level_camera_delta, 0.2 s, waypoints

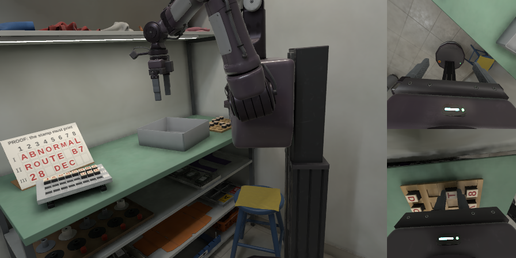R 237 437 1730, 0 100 0, 73 0 -69, 26. L -119 126 923, 0 100 0, 18 0 98, 110. Base. Camera 469, -2 27 96, 100 8 0

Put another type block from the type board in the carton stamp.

R499495500500500500493 L500500500500500500500 B500500500
